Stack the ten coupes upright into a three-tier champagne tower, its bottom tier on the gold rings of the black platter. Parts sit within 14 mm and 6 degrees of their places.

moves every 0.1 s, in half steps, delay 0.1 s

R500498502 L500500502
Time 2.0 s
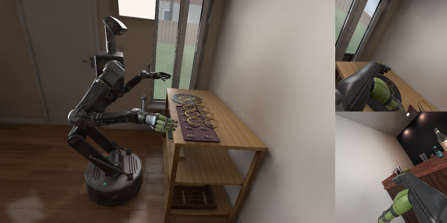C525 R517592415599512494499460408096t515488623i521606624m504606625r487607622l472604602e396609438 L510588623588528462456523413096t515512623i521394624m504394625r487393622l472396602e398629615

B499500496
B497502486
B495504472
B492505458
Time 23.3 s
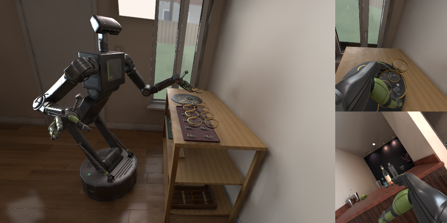C525 R419592384580512441449460423096t515488623i521606624m504606625r487607622l472604602e330609469 L571610622578563498498500400080t515500625i521401625m504409625r488410622l472409608e466616603

L495508532500490500500
L497504516
hold
hold
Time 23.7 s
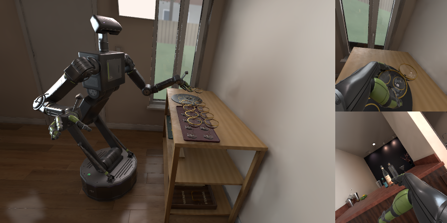C525 R419592384580512441449460423096t515488623i521606624m504606625r487607622l472604602e330609469 L570612630578563505507500400080t515500625i521401625m504409625r488410622l472409608e466615605

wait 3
L500496498
Lt503476500i499514502
hold
hold
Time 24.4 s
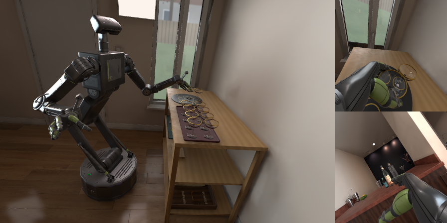C525 R419592384580512441449460424096t515488623i521606624m504606625r487607622l472604602e330609469 L570612630578563505507500400080t515500625i520401625m504409625r488410622l472409608e466615605

L504502502
L510506504500498502500
L518512507
L522516509502500502500t500477500
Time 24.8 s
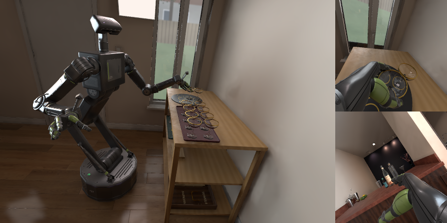C525 R419592384580512441449460423096t515488623i521606624m504606625r487607622l472604602e330609469 L572613630577563506507500400080t517500625i520401625m504409625r488410622l472409608e467615605

L518518507
L510516506
L502512502
L500508502t501482501i500511502m500506500
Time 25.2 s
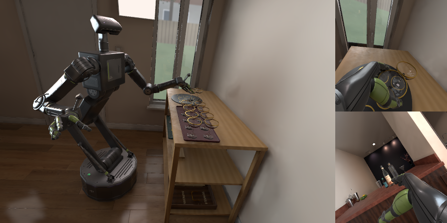C525 R419592384580512441449460423096t515488623i521606624m504606625r487607622l472604602e330609469 L575617631576564506507501400080t516500625i520401625m504409625r488410622l472409608e469613605

L498506500t500494501i500504501m500502500
L498504500t500501500i500499500m500499500r500499500l500499500
Lt500503500i500497500m500497500r500496500l500497499
Lt500504500i499499501m500495500r500494500l500495498
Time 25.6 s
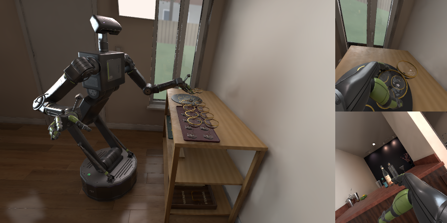C525 R419592384580512441449460423096t515488623i521606624m504606625r487607622l472604602e330609469 L576618631577564506507501400082t516502625i521400625m504409625r488410622l472408608e468613605

Lt500510498i500498500m500485500r500488500l500490496
Lt499510498i500496499m500487500r500490500
Lt499509498r500492500l500492496
Lt499502500i501497499r500494500
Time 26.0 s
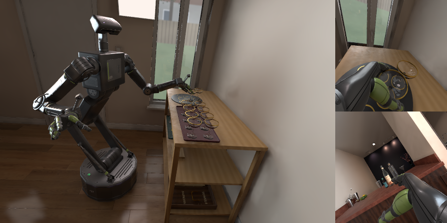C525 R419592384580512441449460423096t515488623i521606624m504606625r487607622l472604602e330609469 L575619632577564506507501400096t516511623i520396625m504396626r488399622l472401605e468613605

hold
L498496500t500497501i500501500
L490490500
L478480499i500501500
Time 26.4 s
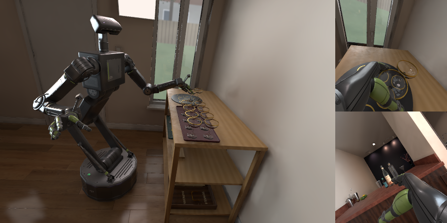C525 R419592384580512441449460423096t515488623i521606624m504606625r487607622l472604602e330609469 L575619631577564506507501400096t515513623i521393624m504394625r487393622l472396602e468613605

L458464498
L442452491500504500500
L435450473500510500500e464524512
L434454455500518500500
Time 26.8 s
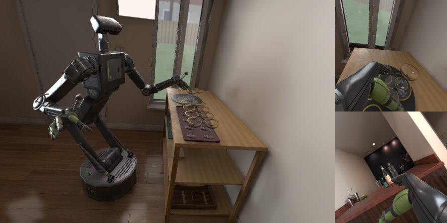C525 R419592384580512441449460424096t515488623i521606624m504606625r487607622l472604602e330609469 L567612631577564505506501400096t515512623i521399626m504394625r487393622l472396602e464617605

L439464433500528500500
L446476416500534502500
L456484410500536502500e468518495
L464490408500536500500e472516497
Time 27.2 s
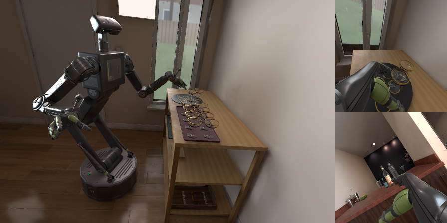C525 R418592384580512441449460424096t515488623i521606624m504606625r487607622l472604602e330609469 L554604617576564492488501401096t515512623i521399626m504394625r487393622l472396602e456622605

L472494409500538500500e476514497
L476498411498538500500e480510495
L478500409498538500500e482508495
L480504407500538500500e486508493
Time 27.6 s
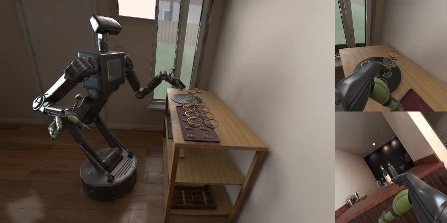C525 R418592384580512441449460423096t515488623i521606624m504606625r487607622l472604602e330609469 L548603599572564474465501406096t515512623i521399626m504394625r487393622l472396602e451625605

L482506403500538500500e490506490
L486508401498536500500e493504486
L488508406498530500500e499502486
L492508414500524500500e508498494
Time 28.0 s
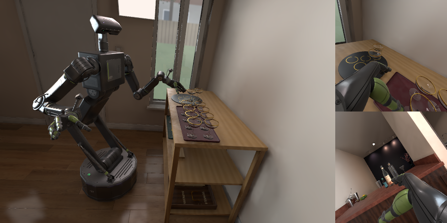C525 R418592384580512441449460424096t515488623i521606624m504606625r487607622l472604602e330609469 L542604574560564453438500421096t515512623i521399626m504394625r487393622l472396602e448626602

L495508438500516500500e512494505
L498506464500508500500e508494508
L499502484
hold
